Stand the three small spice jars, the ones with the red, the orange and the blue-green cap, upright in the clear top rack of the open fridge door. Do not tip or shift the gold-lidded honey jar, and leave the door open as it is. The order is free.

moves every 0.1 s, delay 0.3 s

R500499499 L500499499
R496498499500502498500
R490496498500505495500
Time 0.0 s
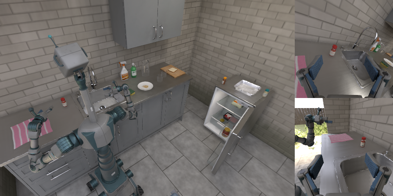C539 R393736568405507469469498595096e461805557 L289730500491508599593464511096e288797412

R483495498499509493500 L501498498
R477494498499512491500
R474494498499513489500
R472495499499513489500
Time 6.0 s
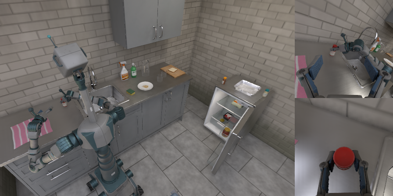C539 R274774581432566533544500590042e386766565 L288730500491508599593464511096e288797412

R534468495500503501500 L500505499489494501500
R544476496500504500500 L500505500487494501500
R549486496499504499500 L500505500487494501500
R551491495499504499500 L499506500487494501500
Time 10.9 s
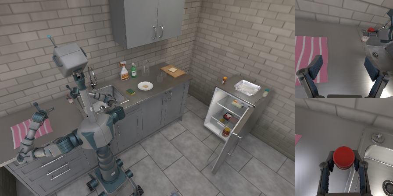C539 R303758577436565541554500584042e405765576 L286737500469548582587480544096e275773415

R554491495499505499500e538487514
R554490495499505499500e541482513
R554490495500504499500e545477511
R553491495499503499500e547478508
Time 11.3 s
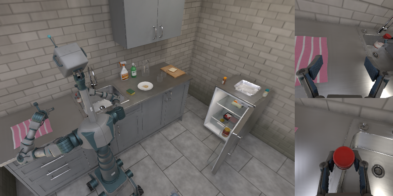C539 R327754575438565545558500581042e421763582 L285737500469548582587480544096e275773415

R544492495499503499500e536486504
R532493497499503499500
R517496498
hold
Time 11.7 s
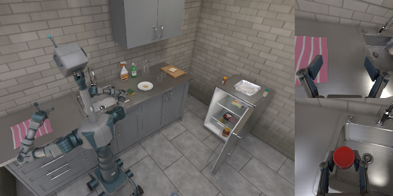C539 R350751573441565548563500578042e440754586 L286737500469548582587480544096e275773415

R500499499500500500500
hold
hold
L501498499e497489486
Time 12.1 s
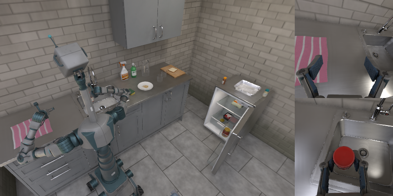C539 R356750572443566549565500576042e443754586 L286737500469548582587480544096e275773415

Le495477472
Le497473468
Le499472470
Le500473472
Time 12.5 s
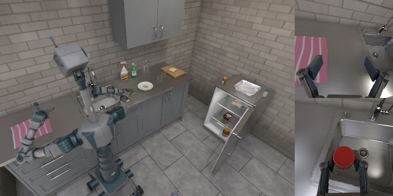C539 R356750572442566549564500576042e442754586 L286737500469548582587481545096e273768409

Le501475476
Le502483485
hold
hold
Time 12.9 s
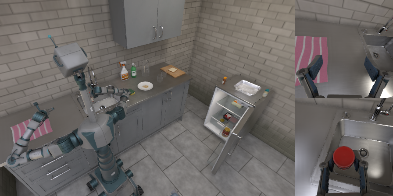C539 R356750572442566549564500576042e443754586 L286737500469548582587481545096e273756397

L501498499
hold
hold
B496498492
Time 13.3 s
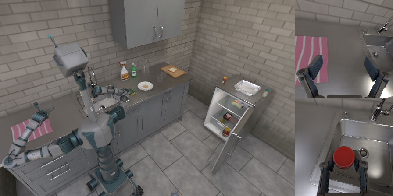C539 R355750572442566549564500576042e443754586 L286737500469548582587481544096e274754395

B488494477
B479489462
B471486449
B466484439
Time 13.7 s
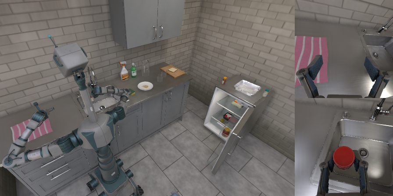C539 R358750572444566550566500575042e449754583 L287738501471548583588480543096e274754398

B463483434
B464484434
B467486440
B472488450
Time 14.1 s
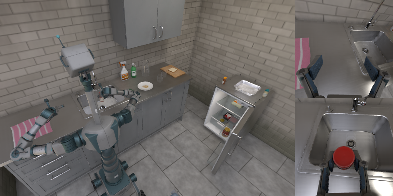C539 R393750573452566558577500563042e487754567 L311737515485548586594481527096e281754417

R496498498 B480491463
B489495479
B497498492
B502498494
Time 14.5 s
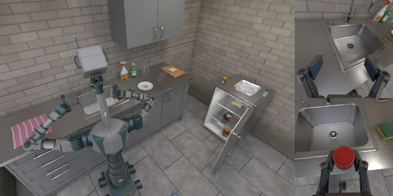C539 R428750567462565566587501549042e515754548 L338737524499548587598481511096e289754430

B505496488
B506493480
B508490473
B510488466
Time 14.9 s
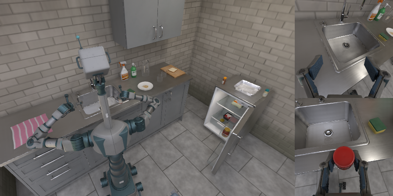C539 R432750566465566567589500546042e519754546 L340737526503548587598480508096e290754435

B511487459
B513486453
B514485448
B516483442
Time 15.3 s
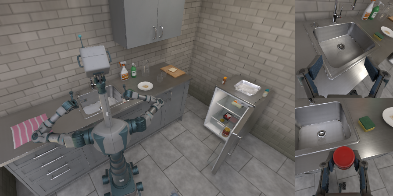C539 R448750571472566570593500538042e534754541 L352737539511548587598480499096e294754456

B517481437
B518479432
B518478428
B519477425
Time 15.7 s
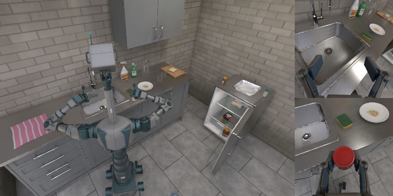C539 R474750575484566574598500522042e556754531 L375737560525548584596480482096e304754489

B521476422
B521475421
B521474418
B521474417
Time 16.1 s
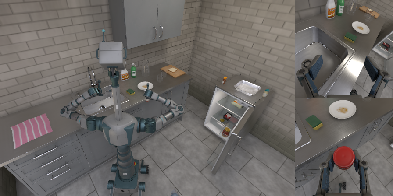C539 R511750574500566575600500500042e581754512 L410737581543548576590480461096e326754529

B522474416
B522474417
B521475419
B520475421
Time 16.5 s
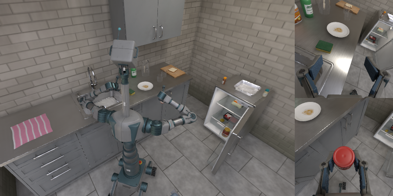C539 R550750562519566573597500474042e603754485 L455737595561548563577480440096e361754565

B520476422
B520477424
B519478428
B518478432
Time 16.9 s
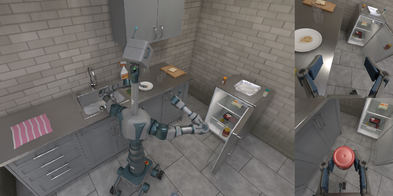C539 R585750542537566566587500451042e616754455 L501737597575548546560480423096e401754591

L499498498 B517480437
B516482442
B514484446
B512486452
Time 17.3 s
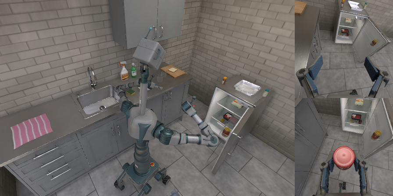C539 R611750518550566556575500434042e622754427 L541737590583549529542480411096e440754605

B511488458
B510489465
B508491472
B506494479
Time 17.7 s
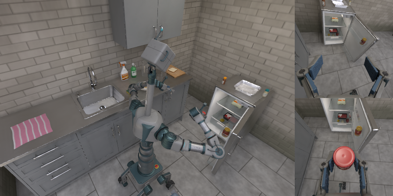C539 R626750496558566548563500423042e623754406 L568737578586549515527481406096e470754610

B504496486
B502498493
B502501495
B507505488
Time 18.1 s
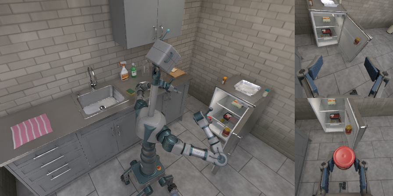C539 R632750485562566543557500418042e622754397 L581737571587549508520481404096e483754611

B515511477
B523516467
B530520456
B537524447
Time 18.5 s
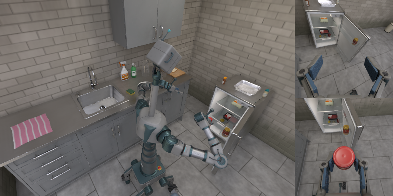C539 R633750482564565541554500416042e621754396 L585737570587548505517481403096e491754615

B543528439
B547530432
B550531427
B552532424
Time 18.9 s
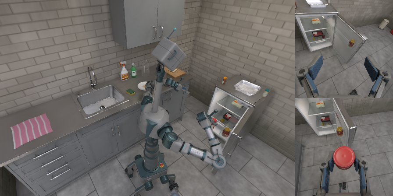C539 R643750479569565531541500409042e617754395 L608737573587548493503481402096e523754631

B553533423
B553533424
B551531427
B548530430
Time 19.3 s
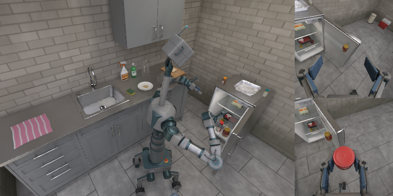C539 R655750470574566515520500402042e611754393 L642737570583548473480480404096e575754645

B544528436
B539525443
B532521452
B526517462
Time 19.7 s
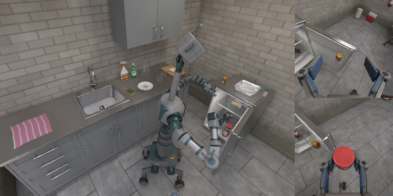C539 R666750459575566498498500400042e606754393 L676737559575548455460480411096e625754647

B518512473
B511508483
hold
hold
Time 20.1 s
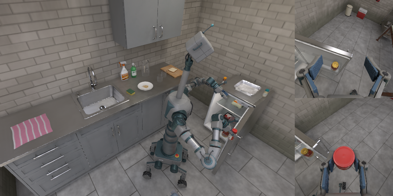C539 R671750450574566488484500401042e602754393 L694737548568548446448480417096e653754643

hold
hold
hold
hold
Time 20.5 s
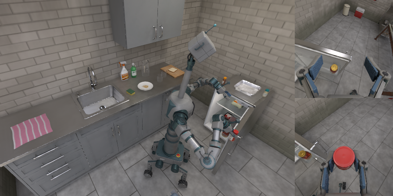C539 R671750449574566486482500402042e602754393 L696737546568548444446481418096e655754643

hold
hold
hold
hold
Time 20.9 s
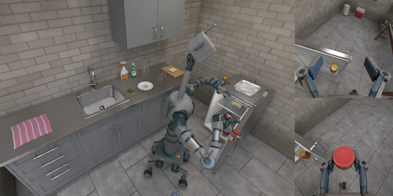C539 R672750449574566487482500402042e603754394 L696737547568548444446480418096e654754643

B501503499
B505511496
B509520492
B513529489
B517538486
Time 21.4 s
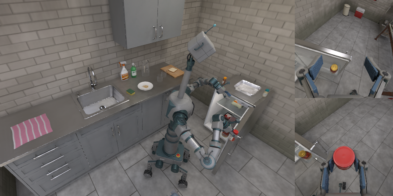C539 R671750449574566487482500402042e603754395 L696737546567548444446481418096e656754644

B521546483
B524551480
B526555478
B527558477
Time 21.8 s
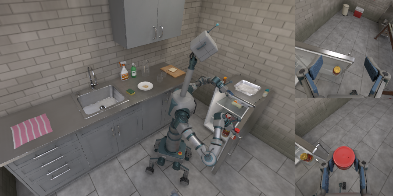C539 R679750457574566484478500402042e611753408 L707737553565548442443481420096e671754655

B528559477
B528559477
B528558477
B526556479
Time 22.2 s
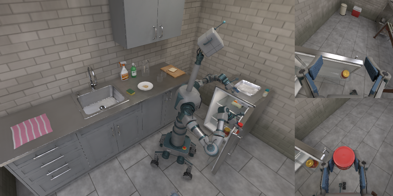C539 R692750471572566479472500404042e620754426 L727737565561548437438480424096e699754668

B524552481
B521545483
B518538485
B514530488
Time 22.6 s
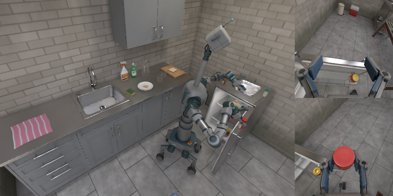C539 R707750483571566474465500406042e631754442 L748737575557548433433480429096e727754678

B510521492
B505512495
hold
hold
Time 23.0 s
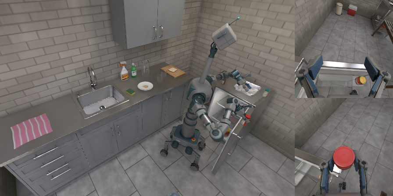C539 R717750491569566471461500408042e636754451 L762738581554548431430480432096e743754683

hold
hold
hold
hold
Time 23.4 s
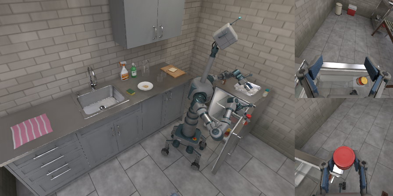C539 R717750491569566471461500408042e636754452 L762737580554548431429481432096e744754683

hold
hold
hold
hold
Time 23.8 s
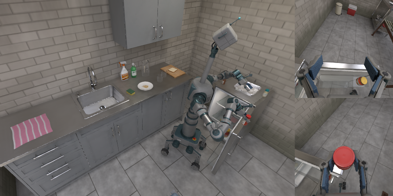C539 R717750491569566471461500408042e638754452 L763737581554548431430481432096e743754684

R500501508e505496501 L504499513501497500500
R503503517e511489502 L510500528501494501500
R505505525500501500500e518485504 L514501540502491502500
R506507531500501500500e524483507 L518501547502489503500
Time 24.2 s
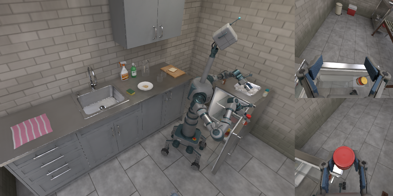C539 R718751492569566471461500408042e639753452 L764737583555549432431481430096e742753686

R507509533500501500500e527482509 L520501550503489503500
R508511534500501500500e530480513 L520501551503488502500
R507512534500501500500e530480514 L519501551503488502500
R506512533500501500500e530478517 L517502551503488503500
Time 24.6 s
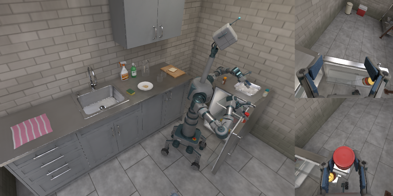C539 R721754505569566469459500409042e649745455 L772739602562553443443481420096e727745704

R507514532501501500500e529478519 L514503552503487503500
R507515531501501500500e529480522 L511504552503487502500
R506516531500501500500e529479524 L506506552503487502500
R506518530500501500500e528480526 L502509552503487503500
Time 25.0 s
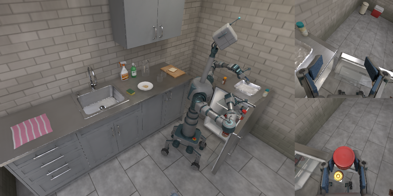C539 R725761520568565467457500410042e662736463 L780740624569558457460482410096e704728715

R506520529501501500500e526487527 L497511552504487503500
R505522527501501500500e526491528 L492513550504487503500
R504524525500501500500e525494528 L486515549503487503500
R504526522500501500500e523506527 L482516548503487503500
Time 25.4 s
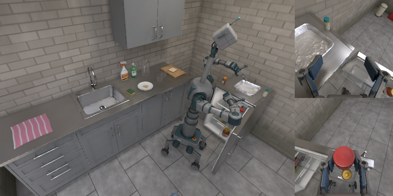C539 R729770533567566466455500411042e675728474 L782745648574563474478485403096e685720718

R503529520500501500500e521512524 L478518545504487503500
R503530518501501500500e519507526 L476518542504487503500
R503531516e516507523 L474518542503488503500
R502532514500501500500e515517521 L472520542503488503500e468506498
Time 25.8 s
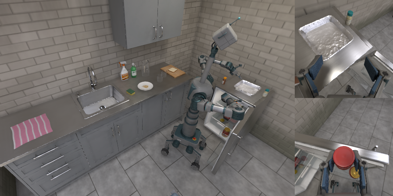C539 R731783544566566464453499412042e685729486 L775753669574566491498489401096e668716718

R503532512e513522519 L471519542503488503500e470517500
R503534511e511525516 L471520541503488504500e473525500
R504531507501500500500e508523513 L473520540503488504500e475520498
R504528503e505520509 L474519538503489503500e477512495
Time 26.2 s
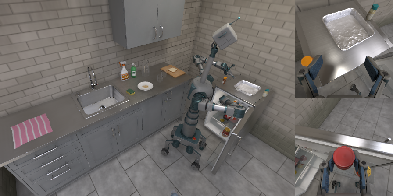C539 R733798550566565463451500413042e692735495 L764762688572569508517494402096e651719717

R503522500500500500500e503515506 L478514531503491502500e482523498
R501516498 L483510523503493502500e491545503
R500507499 L491505512e498539504
L497500503e502516503
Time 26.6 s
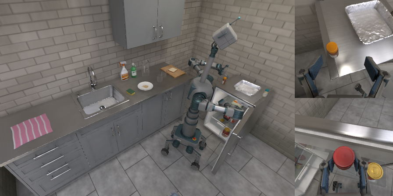C539 R736811552566566463451500413042e694744499 L753771704567571521532498405096e639728715

L499498499500499501500
hold
hold
hold
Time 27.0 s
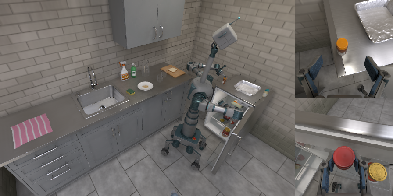C539 R736813552566566463451500413042e694745500 L751772708565572524535500406096e638738716

hold
L498496500
R499498500 Le501506501
L498497499
hold
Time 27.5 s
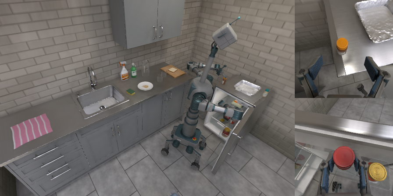C539 R736813552566566463451500413042e694745500 L751772708565572525536500407096e639738716

L498498500
hold
R500504500
R502516500
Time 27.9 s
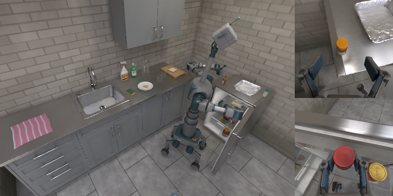C539 R736813552566566463451500413042e695745500 L751772708565572525536500407096e639740716

R503529501
R503540501
R502543501501500499500e501528511
R500536501e500522510
